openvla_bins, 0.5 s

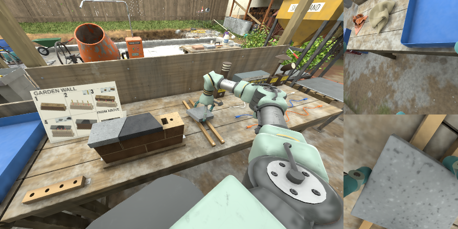R 220 -13 790, 1 75 66, -95 21 -23, 109, tips 0 -49 148, 62 30 148, -63 31 149. L -669 222 58, -76 23 61, 54 -31 79, 142, tips 0 82 146, 71 -41 147, -71 -41 147. Base. Head -33 41. Camera 1372, 0 -75 -66

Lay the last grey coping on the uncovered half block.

95 97 61 128 128 128 169 128 128 128 128 129 128 128 129 128 128 128 128 128 128 128 255 128 128 128 128 128 128 128 128 128 128 128 128 128 128
